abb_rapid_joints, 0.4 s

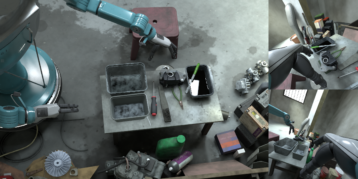R joints 3 13 -21 124 44 -43 -22, 423 -10 514, 8 55 -83, 76 51 41, 96, tips 15 -12 123, 21 106 124, 4 106 125. L joints 19 26 16 83 21 -44 37, 552 504 396, 21 -20 -96, -69 -72 0, 96, tips 15 12 123, 21 -106 124, 4 -106 125. Torso joints 12. Camera 987 -300 1836, -27 36 -89, 79 62 2
T_ROB_R: MoveAbsJ [2.9,13.2,-21.5,124.4,44.2,-43.1,-22.5], vmax, fine, tool0;
T_ROB_R: g_MoveTo 96.0;
T_ROB_R: Set_thumb [15.1,-12.0,123.1];
T_ROB_R: Set_index [21.2,105.6,124.3];
T_ROB_R: Set_middle [4.0,106.3,125.3];
T_ROB_L: MoveAbsJ [19.3,26.2,16.5,83.2,21.0,-43.7,37.1], vmax, fine, tool0;
T_ROB_L: g_MoveTo 96.0;
T_ROB_L: Set_thumb [15.2,12.0,123.1];
T_ROB_L: Set_index [21.2,-105.7,124.2];
T_ROB_L: Set_middle [4.1,-106.2,125.3];
Set_torso [12.5];

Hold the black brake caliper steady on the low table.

T_ROB_R: MoveAbsJ [2.6,12.5,-23.7,126.2,37.2,-41.8,-24.5], vmax, fine, tool0;
T_ROB_R: Set_thumb [15.0,-12.0,123.1];
T_ROB_L: MoveAbsJ [30.3,28.2,9.9,70.2,16.1,-46.2,33.7], vmax, fine, tool0;
T_ROB_L: Set_thumb [15.1,11.9,123.1];
